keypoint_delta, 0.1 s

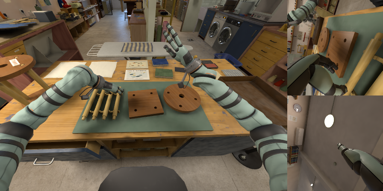R 98 168 418, -60 1 80, -36 -90 -26, 24, tips 46 87 62, 22 118 85, 3 129 86. L -163 406 377, -6 91 42, -100 -6 -2, 43, tips 12 -12 104, 18 -67 105, 3 -67 105. Camera 510, 0 75 66, 100 0 0

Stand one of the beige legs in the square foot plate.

R481486524512569478506579502t500500501i500502497m500500500 L497517503514512482514504482t500500500i500500500m500500500
